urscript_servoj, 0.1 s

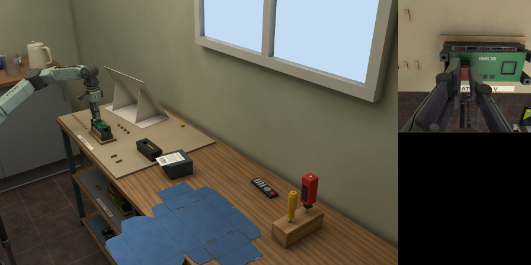R joints -8 112 83 82 -111 -100 -61, 670 -323 124, 0 0 -100, -28 -96 0, 11. Torso joints 561. Base. Camera -481 -1953 980, 69 56 -45, 62 -79 -3
servoj([-0.1451, 1.9495, 1.4408, 1.4381, -1.9324, -1.7400, -1.0659])
rq_move(231)
set_torso([0.561])
set_base([0.000, 0.000, 0.0000])

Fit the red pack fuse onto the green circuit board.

servoj([-0.1484, 1.9393, 1.4451, 1.4476, -1.9241, -1.7315, -1.0689])
rq_move(254)
set_base([0.000, 0.000, -0.0001])
